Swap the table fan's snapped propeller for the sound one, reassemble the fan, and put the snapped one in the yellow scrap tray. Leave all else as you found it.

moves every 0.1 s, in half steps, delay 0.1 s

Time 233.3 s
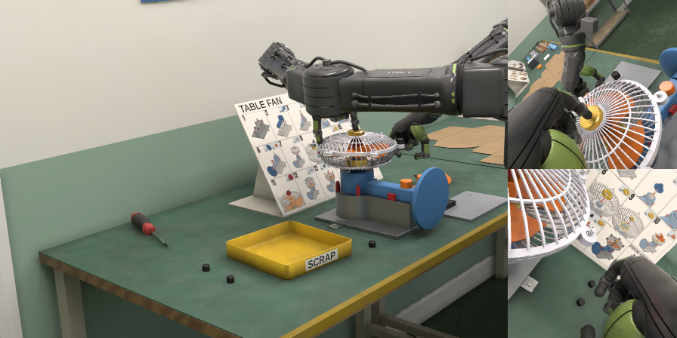C514 R587613686501600499418501557022t516521606i517572607m506543574r490541566l478539559e673534698 L544584654516598508411518459055t515501624i516406625m506456574r490459566l479461559e532546572

R473586568501436503500
R477564545502462504500e474528501
R487548518501486503500e487540502
R495528504
hold
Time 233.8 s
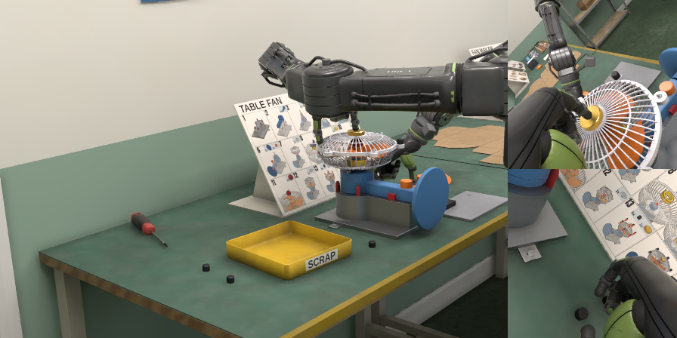C514 R583632698500600500402500522022t516521606i517572607m506543574r490541566l478539559e669542698 L544584654516598508411518459055t515501624i515406626m506456574r490459566l479461559e532546571

hold
Li501518500
hold
Li501518501
R497500498
hold
R497498498
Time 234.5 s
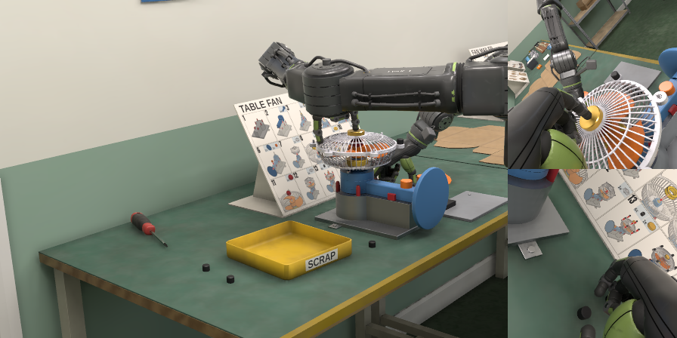C514 R582633698500600500402500522022t516521606i517572607m506543574r490541566l478539559e669543698 L544584654516598508410518459055t515501624i515406625m506456574r490459566l479461559e532546571

Li501518501
hold
hold
R500510500t501505500i500495500
R500522500e503522499
R500522500i500495500e500528500
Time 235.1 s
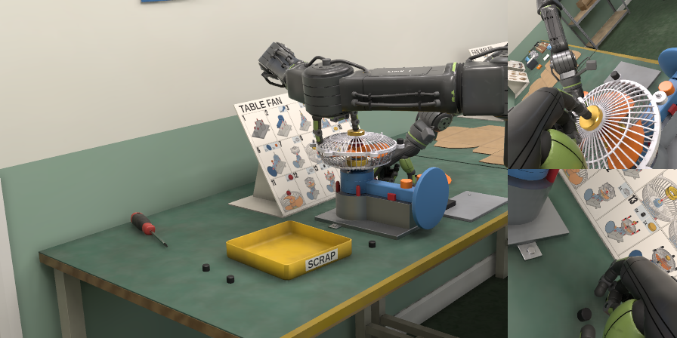C514 R582634698500600500403500522018t517523606i517570607m506543574r490541566l478539559e669545698 L544584654516598508410518459055t515501624i515406625m506456574r490459566l479461559e532546571

R500514500i500495500e503520499
R500506500t500501500i500495500e500512500
Rt500502500i500495500e500504500
Rt500503500i500495500
R499498497t500504500
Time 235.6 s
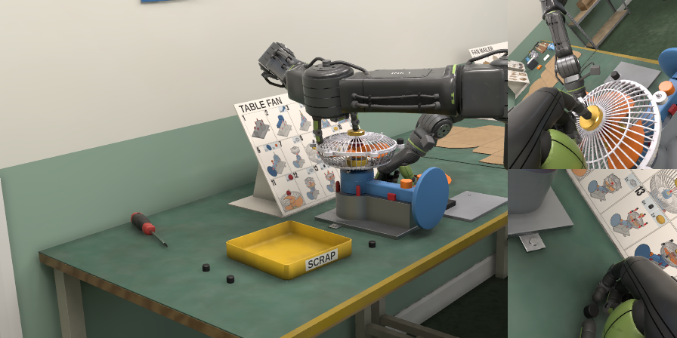C514 R582637699500600500403500522010t517527606i518563607m506543574r490541566l478539559e669548698 L544584654516598508410518459055t515501624i515406625m506456574r490459566l479461559e532546572

Rt500504500i500495500
Rt500504500i500495500
Rt500503500
R500496500t500501499i500498499
R501480498t501506497i501494496m500500498r500500498l500500498
